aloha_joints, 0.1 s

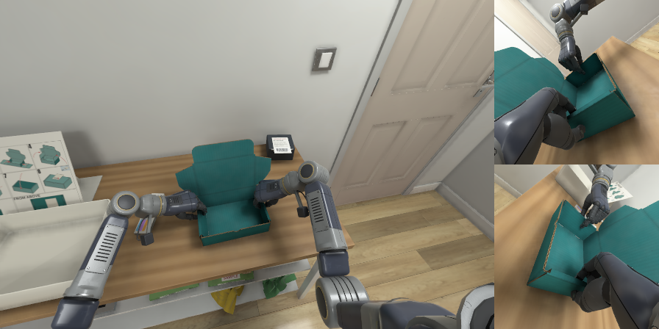R joints 6 28 -3 77 43 -90 -80, 527 -105 45, 17 7 -98, 15 98 10, 0, tips 10 40 123, 17 56 123, 7 45 62, -10 43 56, -22 41 51. L joints 50 31 -58 81 76 -70 -72, 510 118 51, 19 -29 -94, -27 90 -33, 1, tips 16 -38 123, 16 -63 124, 7 -44 67, -10 -42 60, -21 -41 54. Torso joints 592. Base. Camera 114 -8 658, 72 -7 -69, -10 -99 0
[0.869, 0.543, -1.006, 1.415, 1.333, -1.227, -1.259, 0.01, 0.016, -0.038, 0.123, 0.016, -0.063, 0.124, 0.007, -0.044, 0.067, -0.010, -0.042, 0.060, -0.021, -0.041, 0.054, 0.098, 0.496, -0.053, 1.350, 0.749, -1.576, -1.403, 0.00, 0.010, 0.040, 0.123, 0.017, 0.056, 0.123, 0.007, 0.045, 0.062, -0.010, 0.043, 0.056, -0.022, 0.041, 0.051, 0.592, 0.000, 0.000, 0.000]

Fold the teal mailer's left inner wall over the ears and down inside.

[0.865, 0.543, -1.013, 1.424, 1.318, -1.222, -1.239, 0.00, 0.018, -0.052, 0.118, 0.018, -0.052, 0.120, 0.007, -0.044, 0.066, -0.010, -0.042, 0.060, -0.021, -0.041, 0.054, 0.096, 0.495, -0.055, 1.327, 0.751, -1.570, -1.419, 0.00, 0.018, 0.071, 0.107, 0.021, 0.032, 0.111, 0.007, 0.045, 0.063, -0.011, 0.042, 0.056, -0.021, 0.041, 0.051, 0.592, 0.000, 0.000, 0.000]
